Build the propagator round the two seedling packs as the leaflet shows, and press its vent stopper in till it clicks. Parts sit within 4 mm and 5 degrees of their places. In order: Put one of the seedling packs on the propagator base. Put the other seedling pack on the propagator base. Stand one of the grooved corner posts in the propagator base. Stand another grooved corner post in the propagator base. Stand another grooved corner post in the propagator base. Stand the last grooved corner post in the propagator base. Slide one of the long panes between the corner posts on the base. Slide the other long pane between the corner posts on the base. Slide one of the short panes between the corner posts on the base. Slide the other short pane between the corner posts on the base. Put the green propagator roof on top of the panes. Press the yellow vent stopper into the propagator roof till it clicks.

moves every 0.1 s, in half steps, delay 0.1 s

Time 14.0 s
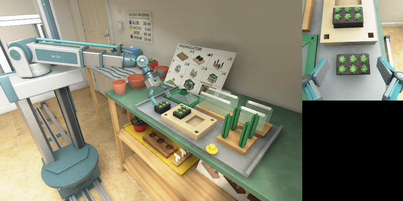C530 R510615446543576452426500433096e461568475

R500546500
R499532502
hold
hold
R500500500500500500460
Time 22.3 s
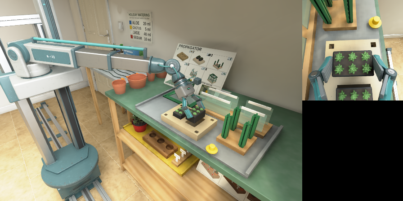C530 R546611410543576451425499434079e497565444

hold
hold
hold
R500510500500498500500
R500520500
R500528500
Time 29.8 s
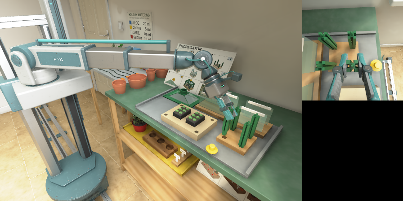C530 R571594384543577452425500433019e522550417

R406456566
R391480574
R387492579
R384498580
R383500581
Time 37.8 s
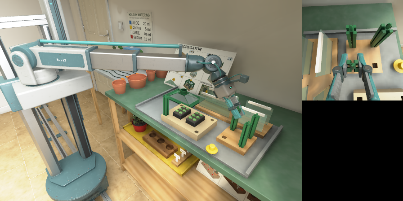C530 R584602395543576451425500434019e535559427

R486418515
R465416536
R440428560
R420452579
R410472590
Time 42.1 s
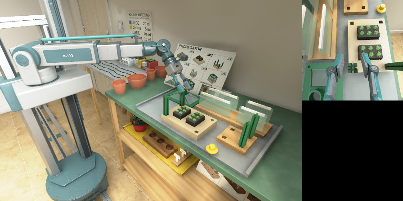C530 R538593442544575451425500433038e488552468

R562462403500500500503
R571480390
R573488384498500499504
R573492384
R573496384
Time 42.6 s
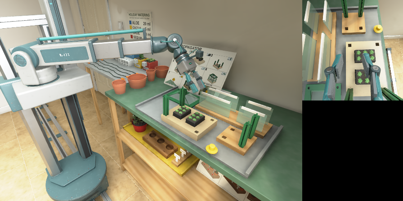C530 R551586421543576451425500433042e499545452

R573498384
R572500384
R572500384499500497500
R573500384499500497503
R573500384
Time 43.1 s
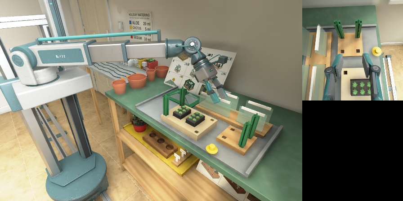C530 R566586397544575451425500434042e515544432

R573502386
R569504389
R559506404
R545510424
R532510451
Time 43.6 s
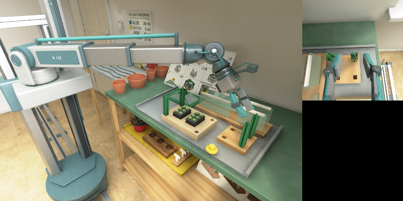C530 R580587375544575450425500434045e530545411

hold
R507502490
hold
hold
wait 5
R499518502
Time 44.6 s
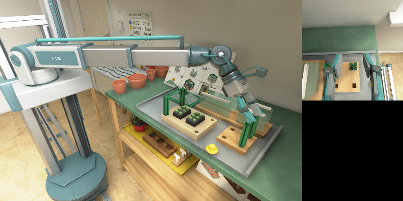C530 R583588370544575450425500434045e534546405

R499536502
R500560500
R500572500
R500570500
R500560500
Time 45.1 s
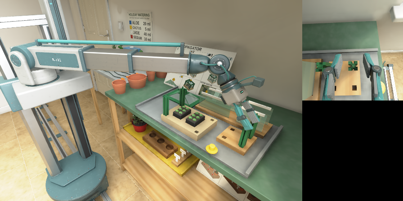C530 R583598370544575450425500434045e534553406

R500536500
R500520500
hold
R500502500500498500460
R500500500500498500460
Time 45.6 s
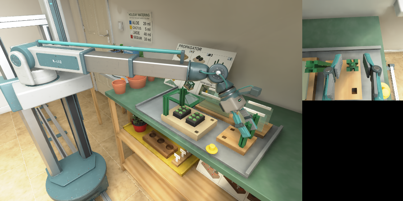C530 R583604370544575450425500434045e534560406

R500500500500500500460
hold
R500498500500500500460
hold
hold
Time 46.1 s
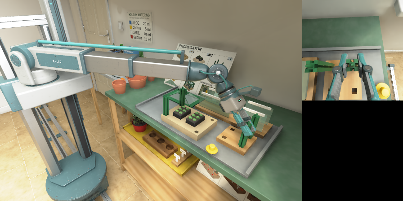C530 R583604370545575451426500433019e534560405

R500500500
hold
hold
R500480500
R497460501
R480438508
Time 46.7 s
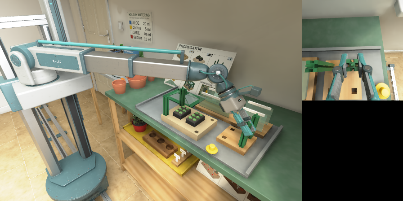C530 R583603370545575451426500433019e533560405

R459432520
R427444536
R401462550
R383482559
R377492561
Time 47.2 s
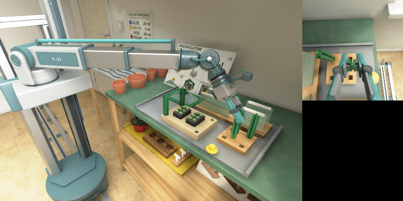C530 R573592375545575451426500433019e523550410

R378500559500502500500
R387506554
R408512544
R433516534
R460512518
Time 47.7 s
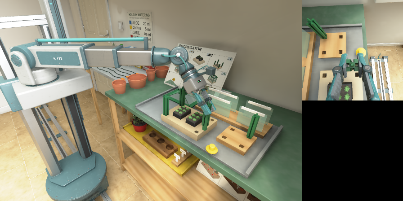C530 R549592387545574450425500433019e499550421

R482508509
hold
hold
R500500500
hold
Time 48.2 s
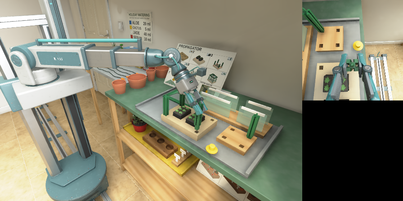C530 R544593390544575450425500434019e495551424

R500506500
R500518500
R500530500
R500538500
R500540500
R500536500
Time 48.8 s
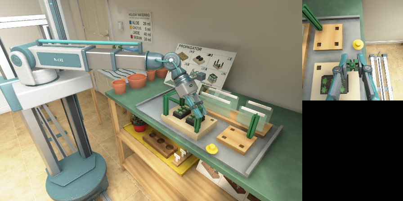C530 R544598390544574450425500434019e495554424

R500528500
hold
hold
hold
R500500500500500500519
hold
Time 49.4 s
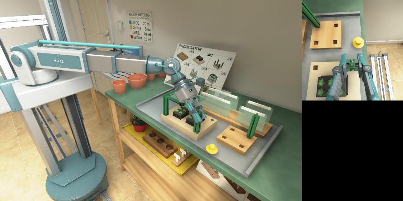C530 R544602390544574450425500434019e495559424

hold
hold
hold
hold
R500498500
R500482500
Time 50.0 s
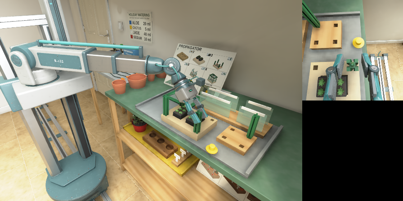C530 R544602390544574450425500434038e495559424

R500460500
R512432499
R529416496500500500503
R565424489
R598448485500500500504
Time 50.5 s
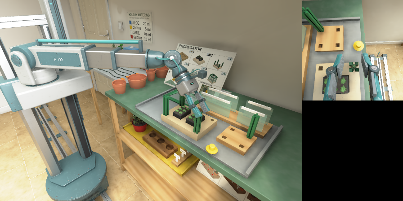C530 R546593389545574450425500434038e496551424

R624472482
R636488481
R638494480
R638498480
R633502482
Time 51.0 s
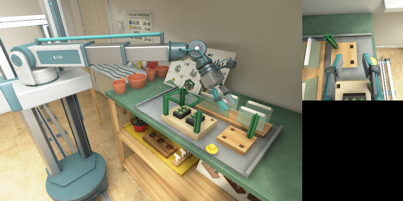C530 R569586386544575450425500434042e520545420

R624506482500500500503
R602508487
R576510490
R543508494
R520506496
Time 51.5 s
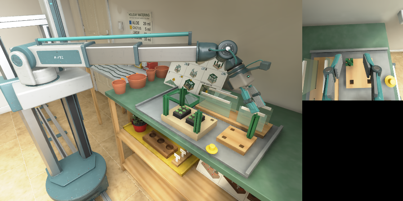C530 R593587382544575450425500434045e544545416

hold
hold
R500500500
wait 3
R500518500
R500536500
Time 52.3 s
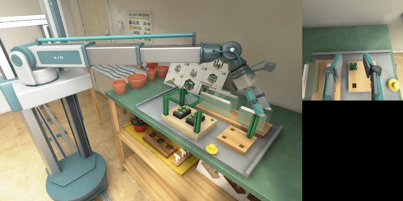C530 R596588382544575450425500434045e546546416

R500560500
R500572500
R500570500
R500560500
R500536500
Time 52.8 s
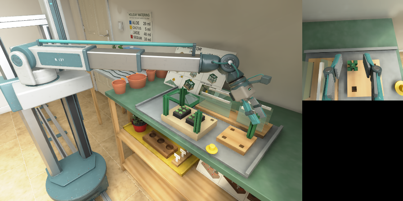C530 R596600382544575450425500434045e546556416

hold
hold
R500502500500498500460
R500500500500498500460
R500500500500500500460
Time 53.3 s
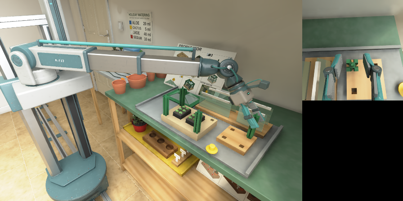C530 R596604382544575450425500433045e546560416

R500500500500500500460
R500500500500500500467
hold
hold
hold
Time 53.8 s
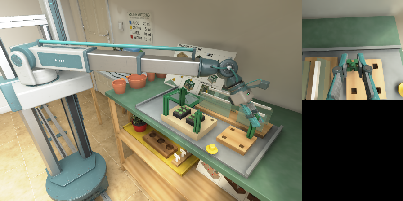C530 R596604382545575450426500433019e546560415

hold
hold
R500482500
R498462504
R488440512
R472432526
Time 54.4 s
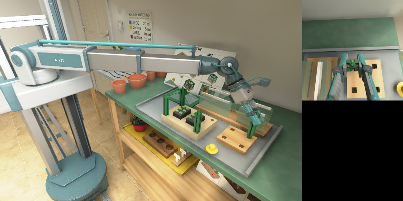C530 R596600382545575450426500433019e546558415

R448442548
R425460568
R409480583
R404492589
R407500588
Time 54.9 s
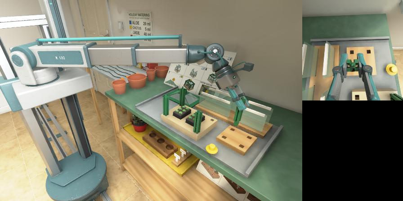C530 R583591394545574450426500433019e535549425

R412506582
R430512566499500502500
R449514546
R471512528
hold
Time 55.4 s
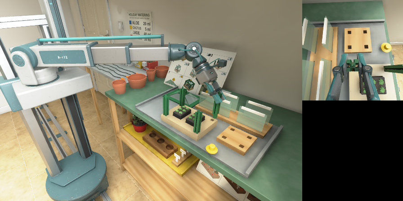C530 R568593409544574450426499433019e518550439

hold
hold
hold
R500514500
R500526500
R500538500
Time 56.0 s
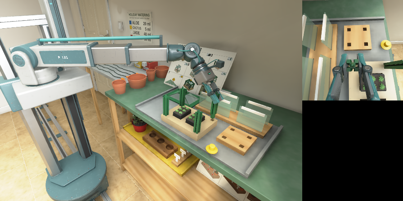C530 R566594410544575450426499433019e517551440

R500540500
R500536500
R500532500
R500522500
hold
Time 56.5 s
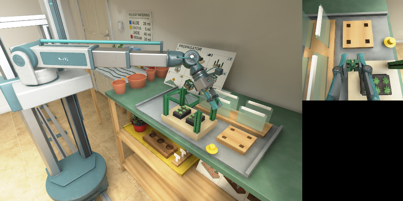C530 R567602409544574450426499433019e517558440

hold
R500502500500500500519
hold
R500502500
hold
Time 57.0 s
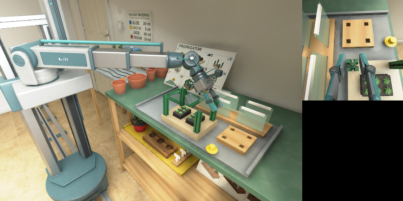C530 R567603409544574450426499433034e516559440

R500496500
R500482500
R500460500
R501430503
R504410511500500500497
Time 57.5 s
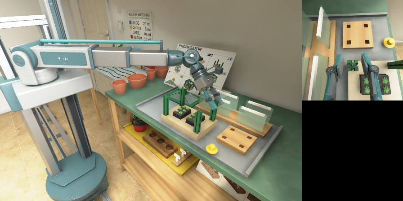C530 R567599409544574450426499433038e516557440

R512410539502500501500
R523428573502500501494
R531460602502500501500
R535494612502502501500
R529534601
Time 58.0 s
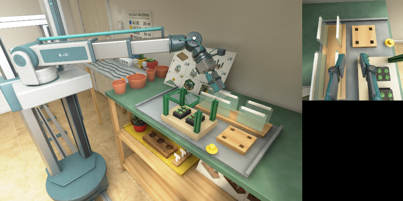C530 R570584422544575451426500433031e519543448

R524564578502500501500
R514572549
R508564526502500501500
R502540510
hold
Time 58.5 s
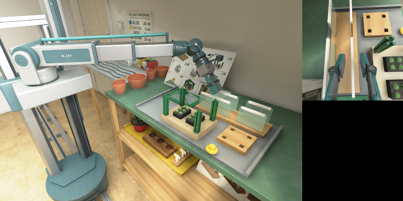C530 R574596434543576451425500434031e524552461

hold
hold
hold
R500520500
R500538500
R500552500
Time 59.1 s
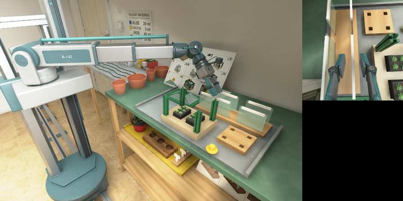C530 R574599435543576451425500434031e525554462

R500552500
R500538500
R500520500
R500508500
R500502500500500500469
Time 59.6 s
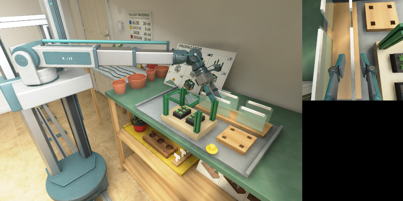C530 R574607435543576451425500434031e525562462

hold
hold
hold
hold
hold
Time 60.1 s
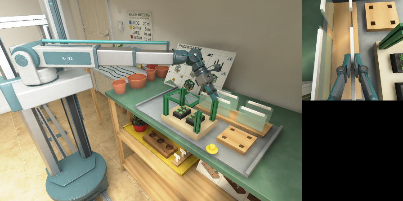C530 R574607435543576451425500434007e525562462

hold
hold
hold
hold
R500482500
R500460500
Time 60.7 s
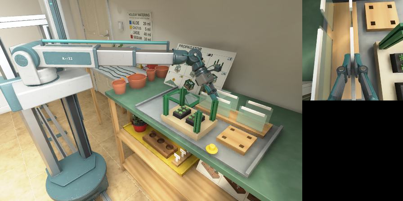C530 R574607435543576451425500434006e525562462

R498428499
R495402497
R486384491
R475374483
R458376473
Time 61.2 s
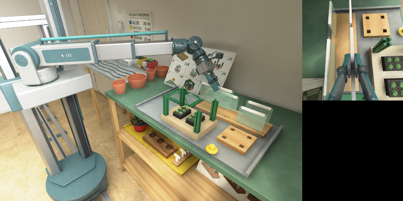C530 R573590434543576451425500434006e524549461

R441384465
R424400455
R411416446
R400434441
R392450435
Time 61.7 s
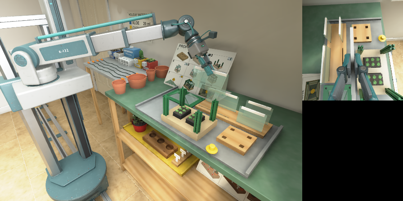C530 R559568426543576452425500434006e512529455

R386464432
R384478431
R390500434
R401520439
R430536457
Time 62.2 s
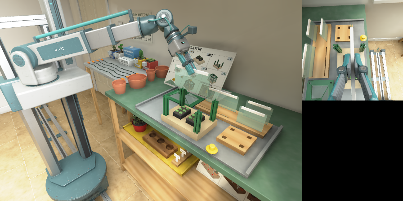C530 R536563412543576452425500434006e489524443

R457542475
R481534489
hold
hold
hold
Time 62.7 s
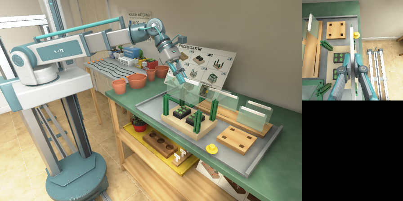C530 R528569407543576451425500434006e479530439

hold
R500514500
R499528502
R499540502
R499548502
R500556500
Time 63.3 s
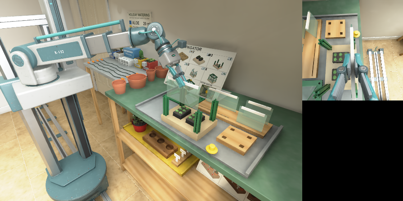C530 R528574407543576451425500434006e479533439

R500564500
R500580500
R500590500
R500588500
R500576500
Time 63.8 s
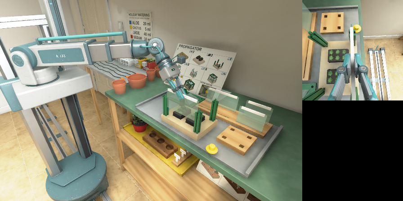C530 R528589407543576451425500434006e479545439

R499558502
R497542501
R499524502
hold
R500504500
